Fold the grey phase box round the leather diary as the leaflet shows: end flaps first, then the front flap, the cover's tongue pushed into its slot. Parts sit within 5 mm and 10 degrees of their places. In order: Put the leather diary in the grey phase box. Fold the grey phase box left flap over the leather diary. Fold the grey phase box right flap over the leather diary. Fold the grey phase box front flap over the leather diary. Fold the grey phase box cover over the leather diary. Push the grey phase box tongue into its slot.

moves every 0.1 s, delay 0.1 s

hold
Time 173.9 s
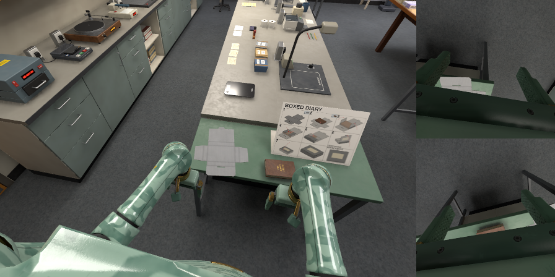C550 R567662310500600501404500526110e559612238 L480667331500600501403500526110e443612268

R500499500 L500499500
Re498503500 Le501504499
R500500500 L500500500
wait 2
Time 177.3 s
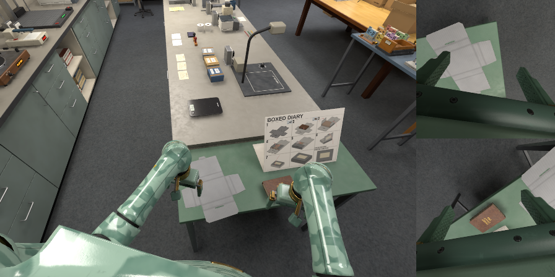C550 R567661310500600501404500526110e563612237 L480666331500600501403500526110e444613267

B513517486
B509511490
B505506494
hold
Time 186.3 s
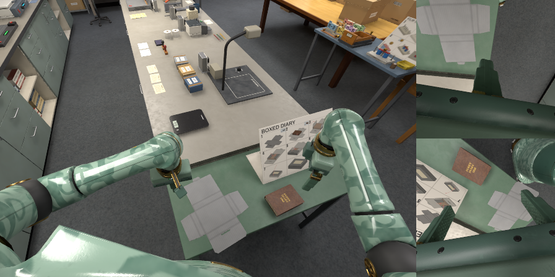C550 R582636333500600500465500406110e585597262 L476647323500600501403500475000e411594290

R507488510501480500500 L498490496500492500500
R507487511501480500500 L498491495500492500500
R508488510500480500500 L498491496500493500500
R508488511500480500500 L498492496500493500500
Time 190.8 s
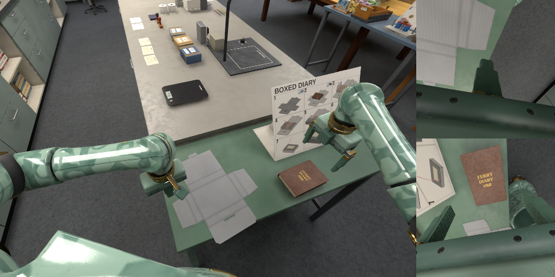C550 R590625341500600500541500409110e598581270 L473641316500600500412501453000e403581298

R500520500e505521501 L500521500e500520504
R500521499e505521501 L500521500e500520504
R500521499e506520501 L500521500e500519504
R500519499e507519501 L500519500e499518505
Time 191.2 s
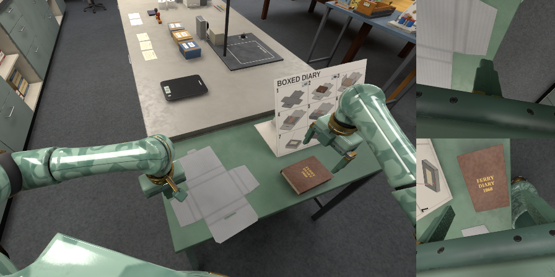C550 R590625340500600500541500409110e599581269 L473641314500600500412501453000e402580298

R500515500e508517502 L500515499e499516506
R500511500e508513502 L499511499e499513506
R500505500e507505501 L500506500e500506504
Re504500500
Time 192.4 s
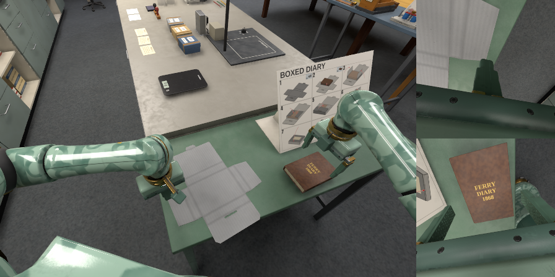C550 R589630338500600500541500409110e602581267 L473639313501600500412501453000e401578299

R500528499
R500524499
R500520499
R500514499
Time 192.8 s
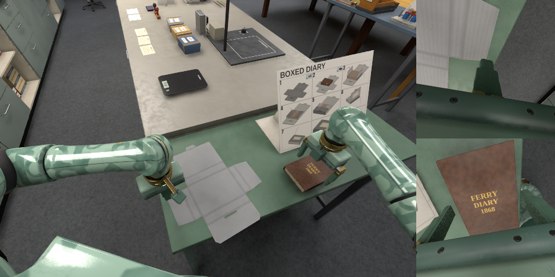C550 R589641338500600500541500409110e599585266 L473639313501600500412501453000e401578299

R500509500
hold
R500501499
hold
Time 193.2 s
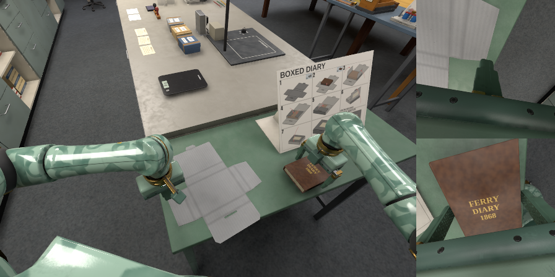C550 R589644338500600500541500409110e598586266 L473639313501600500412501453000e401578299

R500500499500500500480
hold
hold
R500499500
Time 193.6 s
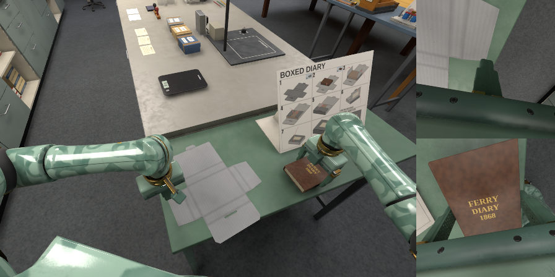C550 R589644337500600500541500409099e598586265 L473639313501600500412501453000e401579299

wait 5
R500498500
hold
hold
hold
R499495500
R498491499
R493488498
R484487497
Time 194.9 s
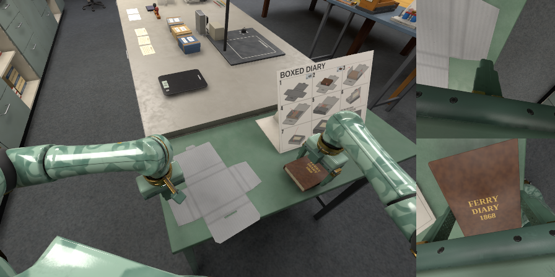C550 R589642337500600500541500409099e598586265 L473639313501600500412501453000e401578299

R472490495500499500500
R462495494
R455499492500498500500
R452500492
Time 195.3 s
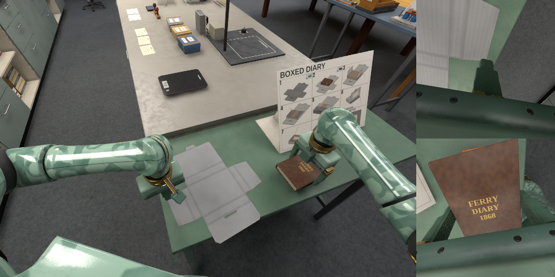C550 R579639336500600500541500409099e597587265 L473639313501600500412501453000e401579299

R452501492
R452501492499499501500
R452501492499498501500
R453502492500498500500
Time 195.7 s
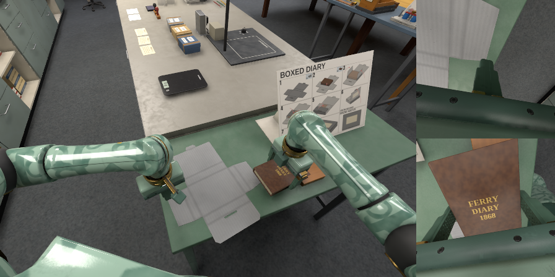C550 R559639333500600500543500410099e589590267 L473639313500600500412501453000e401579299

R455503492e474507503
R455503492500499500500
R455504492500499501500
R457504493
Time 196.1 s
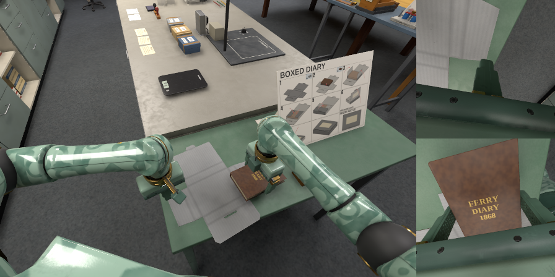C550 R540641329500600500545500411099e579593269 L473639313500600500412501453000e401579299

R457504492500498501500
R457504492
R458504493
R462503494501499500500
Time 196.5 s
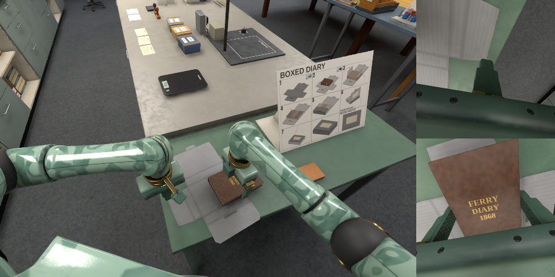C550 R522643326499600500546500411099e568594270 L473639313500600500412501453000e401579299

R472501495
R482500496
R491500498
hold
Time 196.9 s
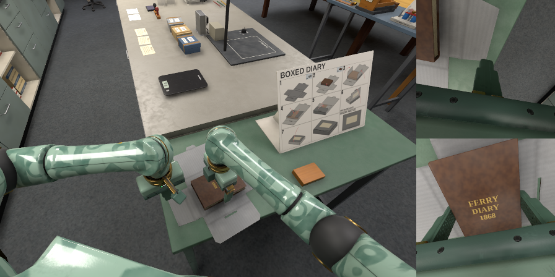C550 R510645325500600500547501412099e559593271 L473639313501600500412501453000e401579299

hold
hold
R500502499
R500505499
R500507499500500499500
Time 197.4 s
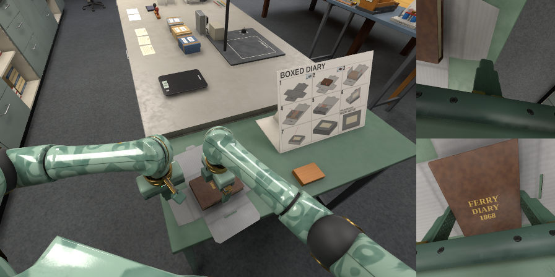C550 R509645324499600500547501412099e559593271 L473639313501600500412501453000e401579299

R499507499
R499506499
R500505499500500500510
hold
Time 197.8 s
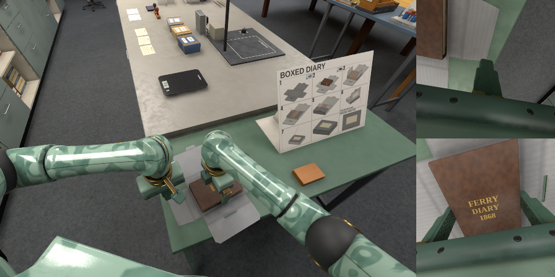C550 R508648324500600500547500412099e558594271 L473639313501600500412501453000e401579299

R500501500
hold
hold
hold
R501495500 L500500500
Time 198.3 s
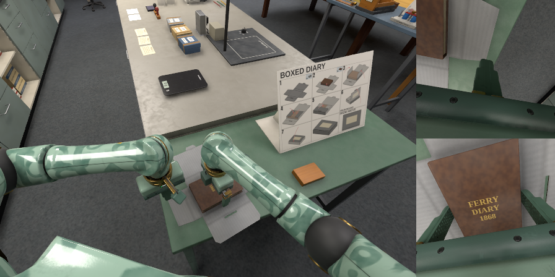C550 R508649324500600500547500412109e558594271 L473639313501600500412501453000e401579299

R501489500 L500501500
R501483500 L501502500
R501481500500501500460 L502503499
R502485501500505500460 L502503499
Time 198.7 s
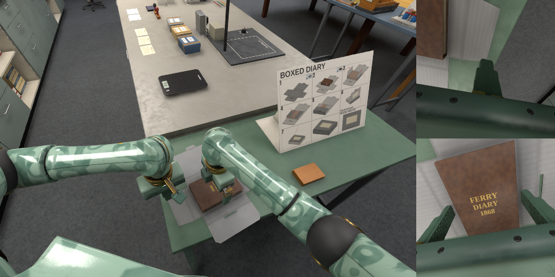C550 R509644324500600501547500412109e558593271 L473640313501600500412501453000e402579299

R504491501500511500460 L501502500
R505495501500514500460 L500502500
R506496502500515500460 L501503500
R511497504500517500471 L502504500
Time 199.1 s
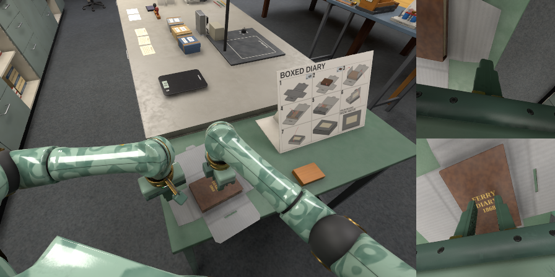C550 R510641325500600501533501406018e559593271 L473641313501600500412501453000e402580298

R516498506500519500500 L502505500500501501500
R520499507500520500500 L502505500
R521499508500520499500 L502506500
R520499508500520499500 L502507500
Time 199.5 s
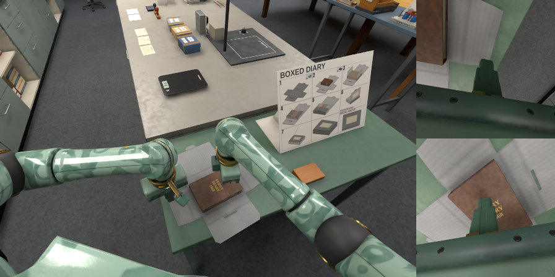C550 R517640327500600501506501400000e562593271 L474643313500600500412500453000e403581298

R520499508500520500500 L502507500
R520500507500520500500e506502497 L502507500
R520500507500520500500e505502498 L501507500
R520499507500520500500 L500506500
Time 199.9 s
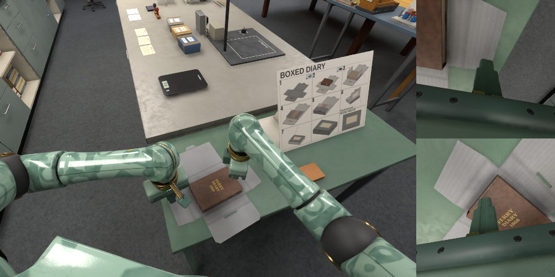C550 R525640331500600500477500403000e565594271 L475646313500600500412500453000e405582298

R520499508501519500500 L500505500
R519500508501520500500 L501505500
R518502508500520500500 L501504499
R518504507500520499500 L500504499
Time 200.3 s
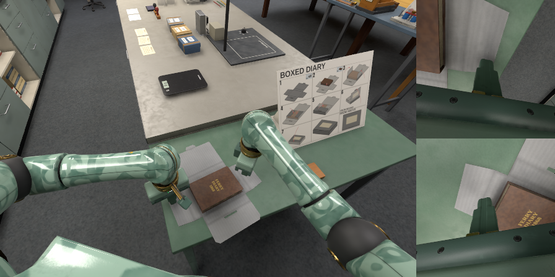C550 R533640334500600501450500413000e568594270 L475648313500600500412500453000e405583297

R518505507500520499500 L499504500
R517506507500520500500 L500503500
R516506507500519500500 L500502500
R513505505500517500500 L501502500
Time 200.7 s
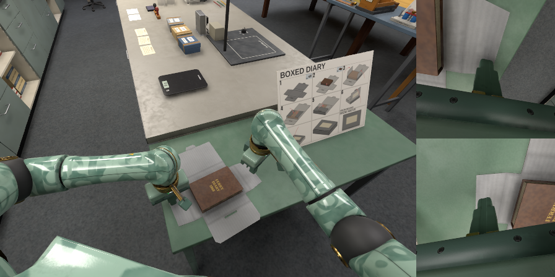C550 R541642337500600500428500431000e569593271 L475650313500600500412500453000e405584297

R510504504501515500500 L500503500
R508504504501514500500
R508505504500512500500 L500504500
R507507503500507500500
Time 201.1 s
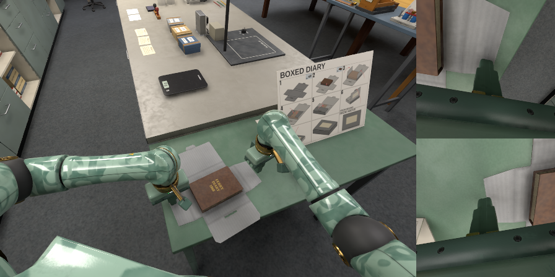C550 R545644339500600501414501448000e570593271 L475650314500600500412500453000e405584297

R506511503500503500500 L500505500
R504514502
R501513501
R500510500 L500506500
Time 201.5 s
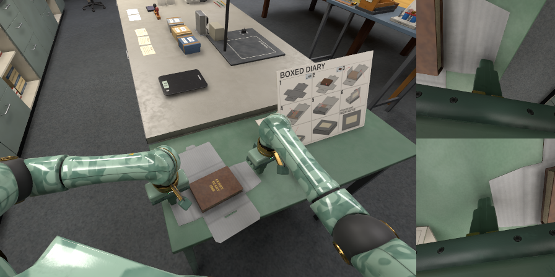C550 R547649340500600500412500452000e570592272 L475650314500600500412500453000e405584297

R499506500
hold
hold
R497503499
R495501498
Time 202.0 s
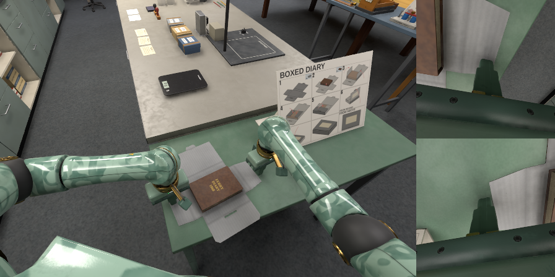C550 R547650341500600501412501452000e570592272 L475650314500600501412500453000e405584297

R494497498
R496494499
R500496501
R502502502
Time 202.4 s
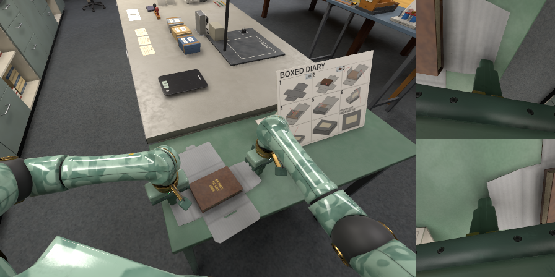C550 R546649340501600501412501452000e570593271 L475650314500600500412500453000e405584297

R500504501
R497503498
R496498498
R496492498499500501500
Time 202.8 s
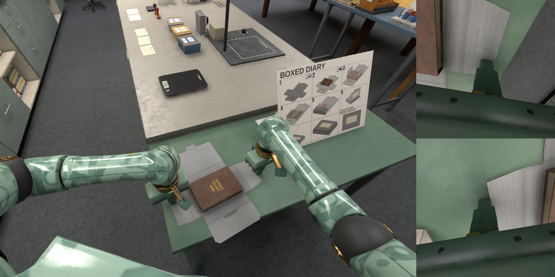C550 R546650340501600501412501452000e570593271 L475650314500600500411500454000e405584297

R494487498498501504500
R493485497496502508500
R491486496493503513500
R489488495491504516500
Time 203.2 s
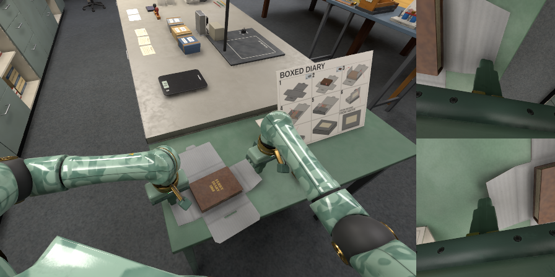C550 R545645339494600497411493454000e570593272 L475650314499600500411500453000e405584297

R487493495490505517500
R486498494489505517500
R486503494489505517500
R486504493489504517500
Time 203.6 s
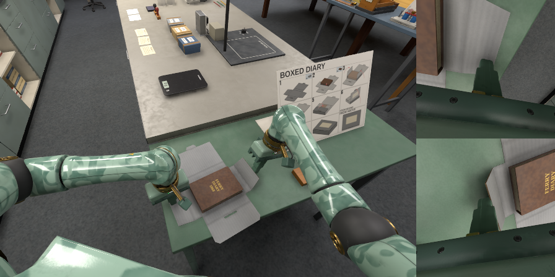C550 R540642337471594484413467463000e569590274 L475650314500600500411500453000e405584297

R485496492489504517500
R482487490489504516500
R478487488491504512500
R477492488493503509500
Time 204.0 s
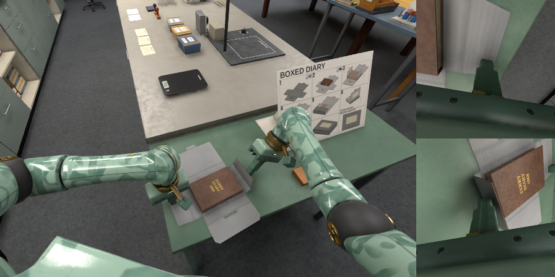C550 R534640333449582472422443475000e568588276 L475650314500600500411500453000e405584297

R485497493496501505500
R495499498
hold
R500500500
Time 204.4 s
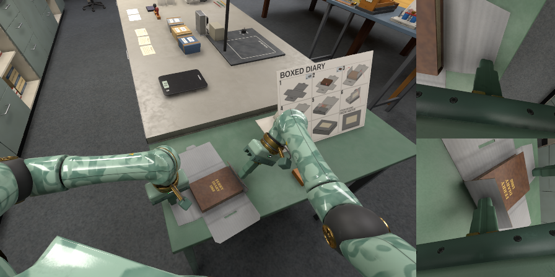C550 R529639330444577469425437479000e566589275 L475650314500600500411500453000e405584297

hold
hold
hold
hold
R500501501
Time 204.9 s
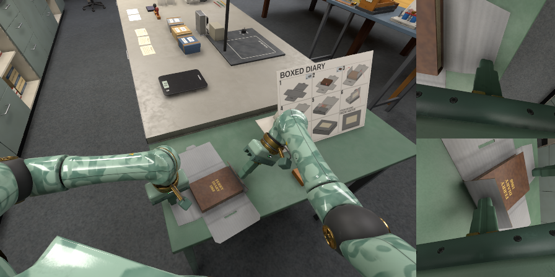C550 R528639330444577470425437479000e566590275 L475650314500600500411500453000e405584297

R500502501
hold
hold
hold
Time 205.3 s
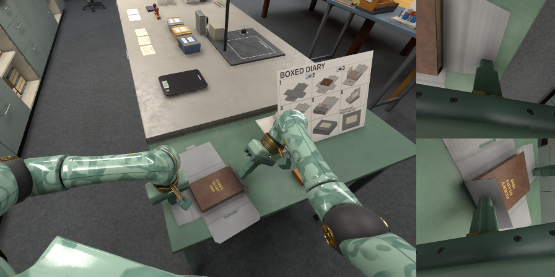C550 R528639330444577469425437479000e566589275 L475650314500600501411500453000e405584297

R493502495500501500500
R486505490
R486508490500501500500
R491509495
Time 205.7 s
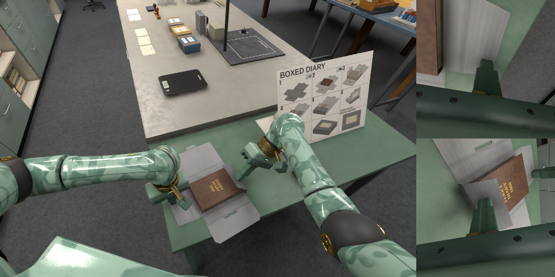C550 R525640328444577470425437479000e565592273 L475650314500600500411500453000e405584297

R497511498 L500505500500501500500
R499512499 L501503500
R501509500 L502498501
L505494502500500499540
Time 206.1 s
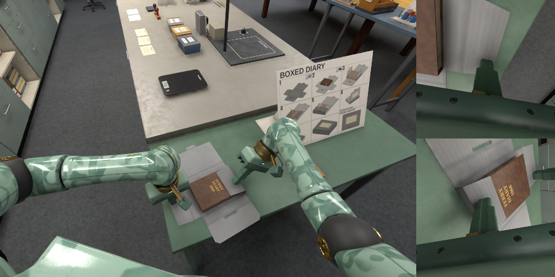C550 R523643327443577471426436479000e564593272 L475650314499600501411500454000e405584298

L506495504501500497540
L506499505502500496540
L504505503502500497525
L503508502
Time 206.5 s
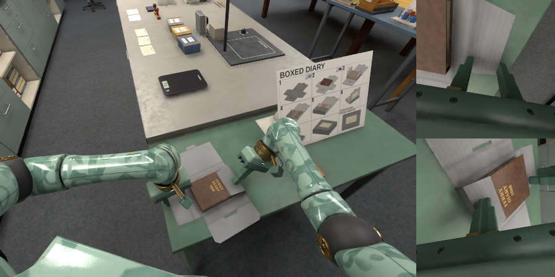C550 R523643327443576470426436479000e564593272 L477649315503600503411504454054e405584298

L504507502
L505502504
L505499504
L503496503
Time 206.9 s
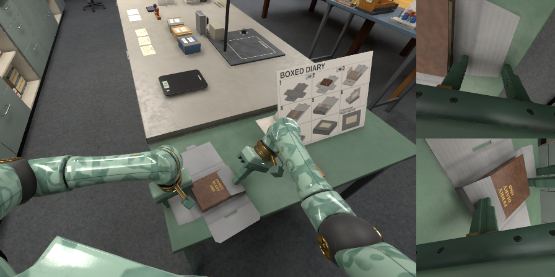C550 R523643327443576470426436479000e564593273 L479650315503600503411504454056e407585298

L499497500
L497501499
L499504501
L503503503500500498500
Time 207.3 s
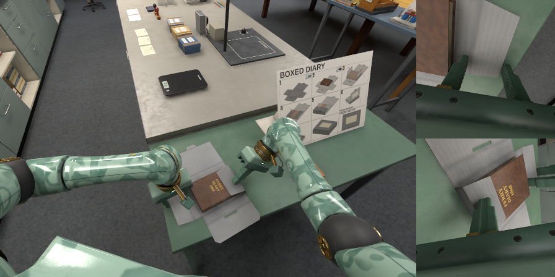C550 R523643327443576470426436479000e564593272 L478650315504600503411505454056e406585297

L504496503503500494500
L503490503506500490500
L504484503507500486500
L505481504507500485500
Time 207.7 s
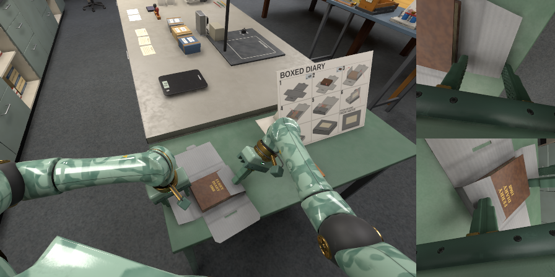C550 R524643327443576470426436479000e564593272 L479647316513599508412516455057e403584295

L507481505507500486500
L510484506506500488500
L512492507504500492500
L513499508503500495500
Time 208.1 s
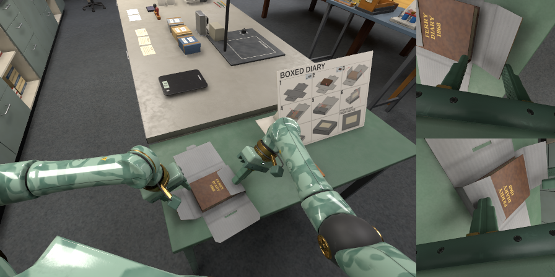C550 R524643327443576470426436479000e564593272 L482640317531594516417535457056e395581291

L513507508
L513511508
L512505507
L512495506
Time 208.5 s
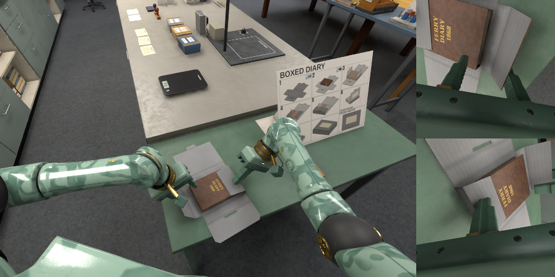C550 R523643327443576470426436479000e564593272 L487643320533593518418538458056e398584291

L513490507499500502500
L517489509498500504540
L526490515496500506500
L532491518496500507500
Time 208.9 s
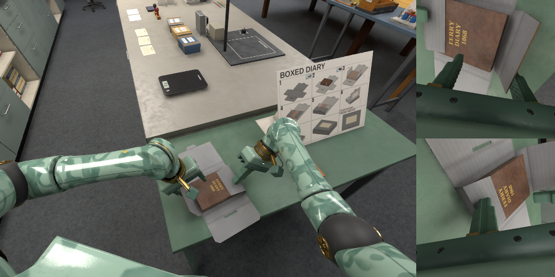C550 R523643327443576470426436479000e564593272 L493639323530594517416534457086e404585296

L523494513
L509497505499500502500
hold
L500500501
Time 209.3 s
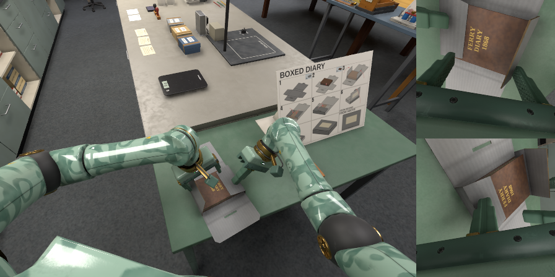C550 R523643327443576470426436479000e564593272 L500637327524596513415528456096e416586303

hold
hold
hold
L503503503497500502500
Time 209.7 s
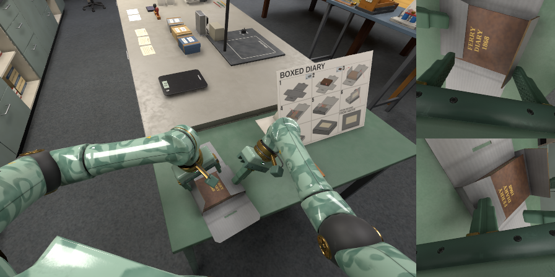C550 R523643327443576470426436479000e564593272 L500637327524596513415528456096e416586303

L505506505493500505500
L507509505490501506500
L507511505488501507500
L506512504488501507500
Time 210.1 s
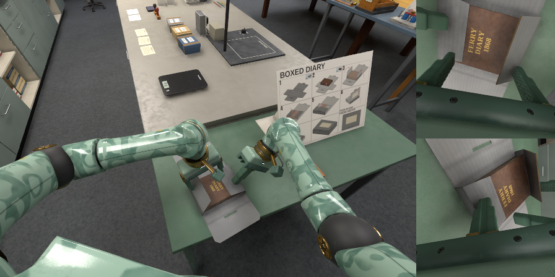C550 R523643327443576470426436479000e564593272 L502639328517598503413517454096e422585306

L506511504489501507500
L504510503492501505500
L503508502494501503500
L501505501
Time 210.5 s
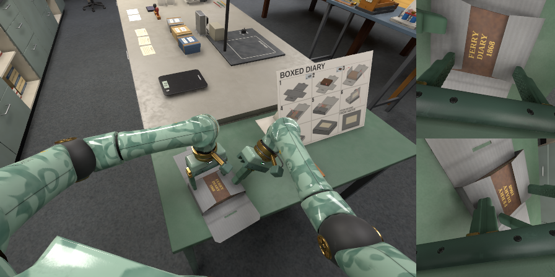C550 R523643327443576470426436479000e564593272 L504643329508599488411502454096e431584310

hold
hold
hold
R503504500 L500503501498500498500
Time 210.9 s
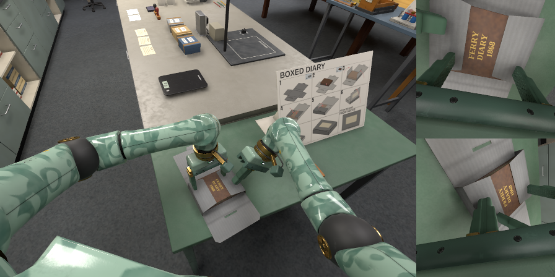C550 R523643327443576470426436479000e564593272 L504643329507599487411500454096e433584310

R506500499500500498500 L500503501495500497500
R511494493502499495500 L500503501492500495500
R514490485504498492500 L500503501491500495500
R511490481505498491500 L499503501493500496500
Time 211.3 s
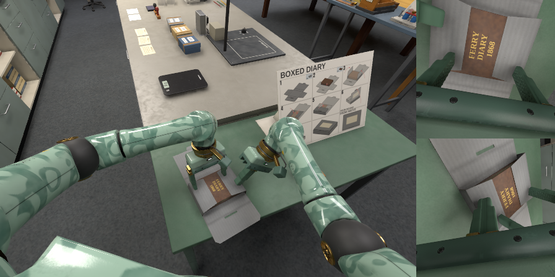C550 R526641325446579472423440478000e566594270 L504643329512597478411500454096e432584310

R508493481505498491500 L499504500496500497500
R506495481505497491500 L499504500497500498500
R506496480506497490500 L499504500498500498504
R506498473507496488500 L499504500499500499500
